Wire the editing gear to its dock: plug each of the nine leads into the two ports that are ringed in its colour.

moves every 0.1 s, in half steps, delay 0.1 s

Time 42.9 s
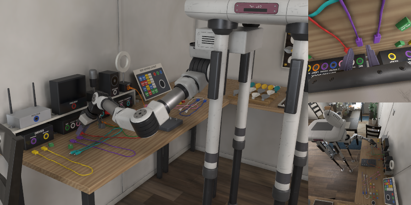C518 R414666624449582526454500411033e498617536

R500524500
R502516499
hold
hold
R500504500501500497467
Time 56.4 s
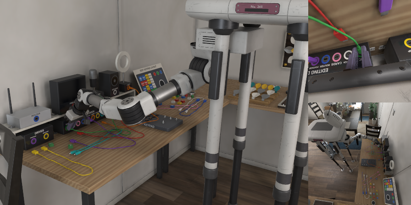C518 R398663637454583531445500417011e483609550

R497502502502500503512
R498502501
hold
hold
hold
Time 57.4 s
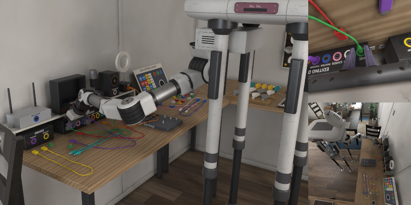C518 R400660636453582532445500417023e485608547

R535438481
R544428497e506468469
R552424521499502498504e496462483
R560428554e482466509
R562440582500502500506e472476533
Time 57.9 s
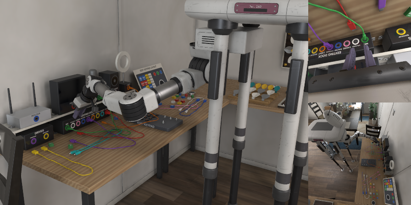C518 R414641641453582532444500417023e485600542

R567472600e467490551
R568504601e468506560
R568534599e474522565
R564554592e481534568
R554562582500502500500e488536561
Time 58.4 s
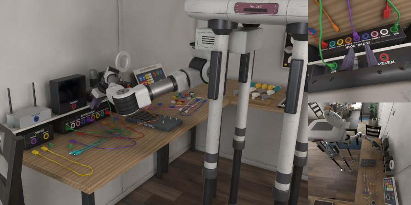C518 R429644664453582532443500417029e478603557

R544560567e492534553
R531544547
R522530529
R511514512
hold
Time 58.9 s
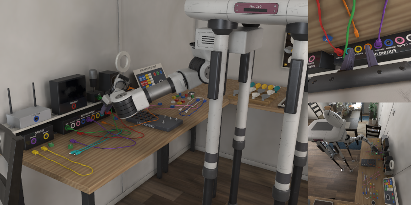C518 R436655675453582533443500418029e477609566

R500500500
hold
R500502500
R497514499
R494528499
R494542499
R496548501e508518502
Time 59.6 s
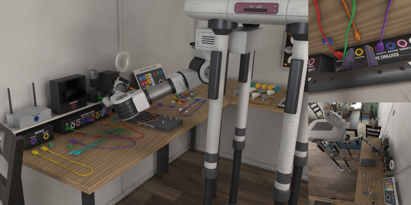C518 R435661675453582533443500418029e478611567

R497546499e507516503
R497540499e507514503
R500532500
R500524500
R501514502
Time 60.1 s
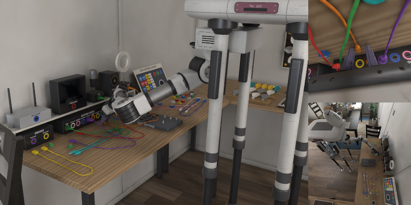C518 R435670675453582533443500418029e480615567

R500506500
hold
R500506500499500498471
hold
hold
hold
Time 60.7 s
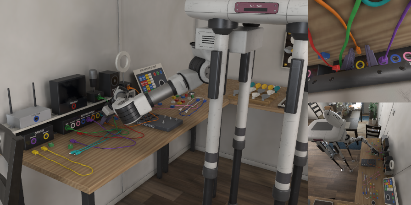C518 R435670675453582532443499418027e480615567

hold
hold
hold
hold
R502484503
R504460499
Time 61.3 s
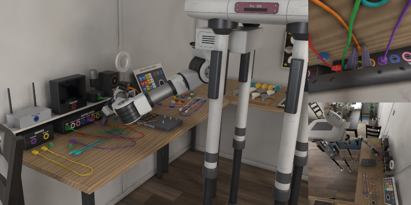C518 R435670674453582532443499418011e479615567

R512430482e493470476
R518420466500498500500e494464463
R498428472500496500500e494466473
R471454488e491474494
R463500503500498500500e494494509
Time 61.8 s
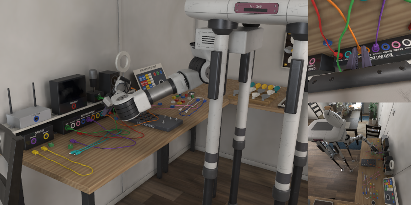C518 R435652670453582532444500417011e478607562

R472540509e502516513
R485554510e506524513
R488544508e505518511
R495526503
R498510501
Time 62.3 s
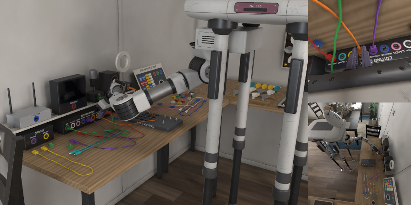C518 R430662672453582532445500417011e478611565

hold
hold
R487502506
R477504513
R474506515
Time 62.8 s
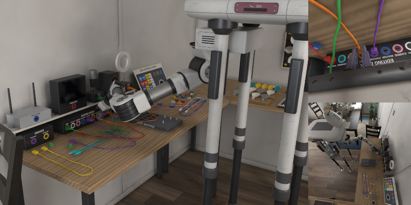C518 R428663673453582532445500417011e478611567

R480502513
R480500513
R479500516501500502500
R475500517502500503500
R472502519503500505500e494494516
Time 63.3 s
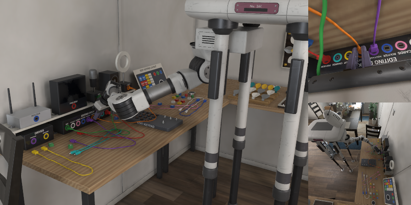C518 R424663675453583531445500416011e477611571

R475500517
R475500517
hold
hold
R487500509506502506500
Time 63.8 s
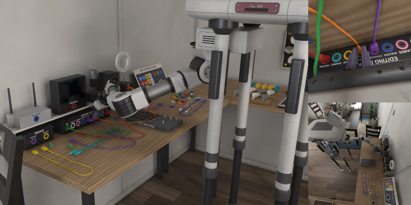C518 R423663676454583530445499416011e476610572

R495500503505502504512
R497500502504500502500
hold
hold
R501502502
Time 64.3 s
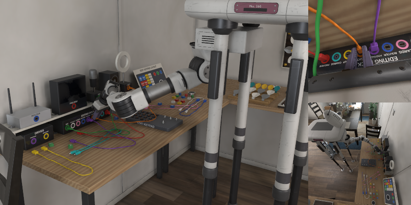C518 R423663676453583531445500416023e476610571

hold
R503496498
R512486492
R523474484
R535458474
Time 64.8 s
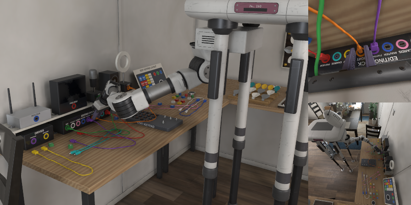C518 R425661675453582532445501417023e477610568

R547444466e504480456
R555430461e504470452
R559418458500500500503e504466452
R555412449e508464447
R539420440500498500510
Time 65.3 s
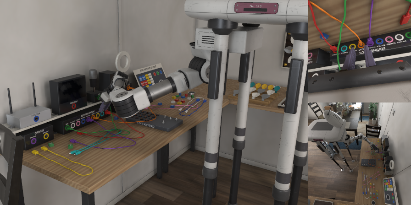C518 R438644666452582532445500417023e478603556

R487470434500496500500
R434526433499494498513
R402562433499492498500e526516463
R401566434500492500500e521514474
R412558441500492500500e517514482
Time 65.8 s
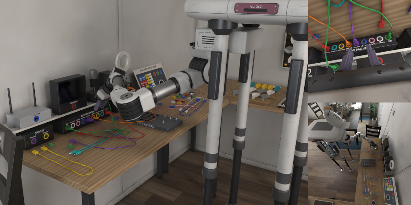C518 R425647647451582529449500414036e484604545

R425550449500494500500e512514492
R444538463500494500500
R462524475
R483510489
R495502496
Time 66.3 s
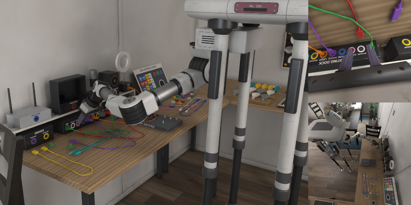C518 R412655638450582527453501412036e486606544

R500500500
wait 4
R501500502
hold
hold
hold
R504512509500496500497
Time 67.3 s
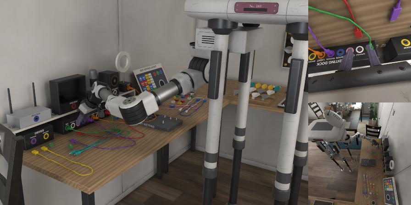C518 R412655638450582527453500412036e486607544

R507528517500492500500
R507546517
R502552506e504522509
R496544491
R491530479
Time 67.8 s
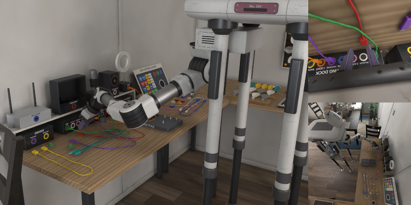C518 R412666640449582525456500410033e487612547

R493526483
R497526492
R500518500
hold
hold
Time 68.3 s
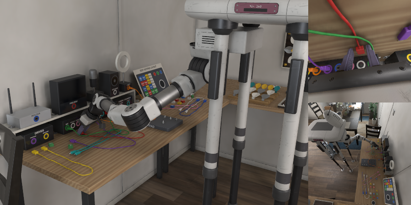C518 R412670638449582525456500410033e488614546

R500504500500498500467
hold
hold
hold
hold
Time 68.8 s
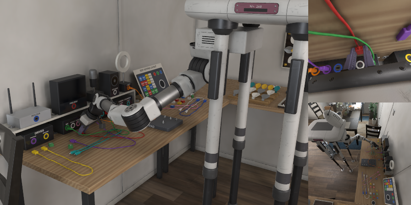C518 R411670638448582525457500410019e488614546

hold
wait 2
R501486502
R504466502
R512440497500504500500e493466483
R526424495500508500500e497458473
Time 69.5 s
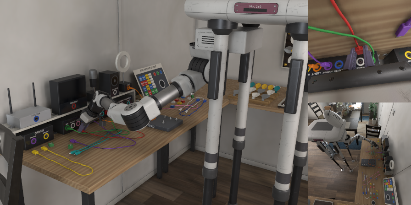C518 R413663638449582525456500410019e488611545

R537414494500512500500e502456467
R545412499500512500500e503458469
R535408506500512500500e497456481
R518408512499510498500e487452494
R492424524499508498500e476456514
